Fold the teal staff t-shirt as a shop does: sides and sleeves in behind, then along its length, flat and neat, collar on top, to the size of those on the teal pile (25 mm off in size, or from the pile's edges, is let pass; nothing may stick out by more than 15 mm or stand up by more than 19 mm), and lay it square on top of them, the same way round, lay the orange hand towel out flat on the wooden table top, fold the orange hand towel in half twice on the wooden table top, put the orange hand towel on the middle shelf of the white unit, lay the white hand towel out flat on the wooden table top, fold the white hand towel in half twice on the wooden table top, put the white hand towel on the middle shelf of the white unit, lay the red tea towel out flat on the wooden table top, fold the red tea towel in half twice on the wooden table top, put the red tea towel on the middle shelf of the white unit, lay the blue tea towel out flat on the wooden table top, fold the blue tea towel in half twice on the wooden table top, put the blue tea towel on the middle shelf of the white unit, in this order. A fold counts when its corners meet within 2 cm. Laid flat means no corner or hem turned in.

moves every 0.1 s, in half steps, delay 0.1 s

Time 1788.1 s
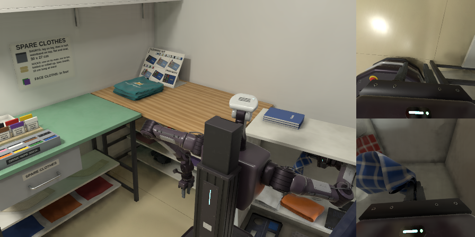C525 R707740637441516579485402509005e697725522 L524817626500600500562500578041e469695619

R496496496500500500500 B477504500
B468506500
B460508500
B452509500
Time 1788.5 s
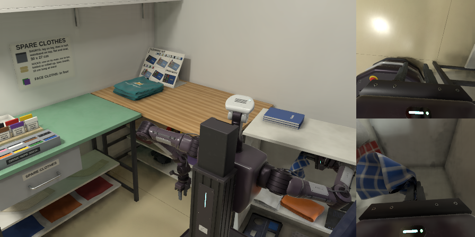C525 R696740628441516579486402509005e687725513 L514817617500600500562500578041e459695610

B446510500
B441512500
B438512500
B435513500
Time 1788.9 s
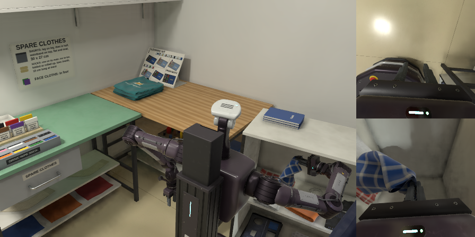C525 R676740611441516579485402510005e667725496 L494817600500600500562500578041e439695593

B434513500
B434513500
B435512500
B438512500
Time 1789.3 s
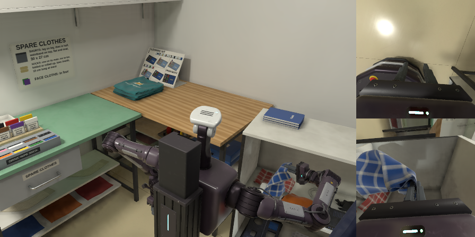C525 R653740592441516579485402510005e645725477 L471817581500600500563500578041e417695574

B442511500
B447510500
B454509500
B462508500
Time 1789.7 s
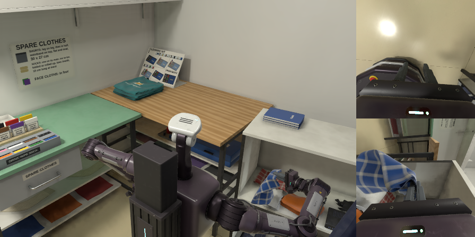C525 R637740578441516579485402509005e626725462 L455817566500600500563500578041e398695559

B470506500
B479504500
B488502500
hold
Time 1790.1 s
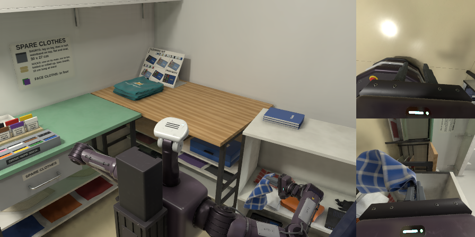C525 R627740570441516579485402509005e618725455 L445817558500600500563500578041e391695552

hold
hold
hold
hold
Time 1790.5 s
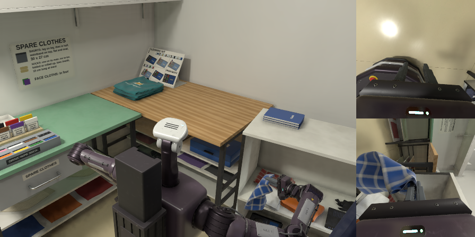C525 R627740570441516579485402510005e619725455 L445817559500600500562500578041e391695552

hold
hold
hold
hold
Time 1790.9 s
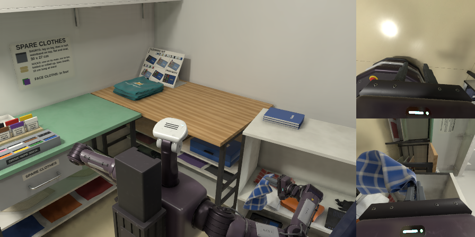C525 R627740570441516579485402510005e619725455 L445817558500600500562500578041e391695552

R494500500500506500500 L510492505501500499500
R490504498500514500500 L522486513503500497500
R489506497501522501500 L534478520504500496500
R488506495501528501500 L544472525506500495500
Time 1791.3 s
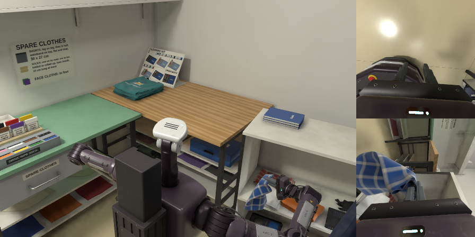C525 R626741570447517583486402511005e616731448 L448815560501600501563498578041e391696553

R485506495500530503500 L548470527507500493500
R485504495500530503500 L549470528509500495500
R486506496500530500500 L549470528507500496500
R485506498500530500500 L549470528506500495500
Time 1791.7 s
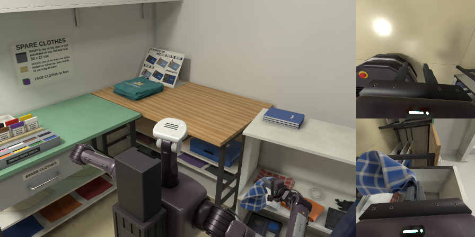C525 R623743569469517593490402515005e611739436 L460808567506600507562491578041e393698557

R485506498500530503500 L549470528507500493500
R485506495500530503500 L548470527507500493500
R483508496501530501500 L548470527506500495500
R485508498501530501500 L548470527507500496500
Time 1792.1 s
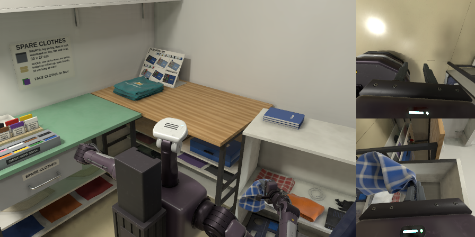C525 R619745569491517598495401517005e606743428 L471801574510599512562484577041e396701563

R485508498499530501500 L549470528509500495500
R483506496499530501500 L549470528507500493500
R483506496500532500500 L546470528506500495500
R483506496501532501500 L546470528506500495500
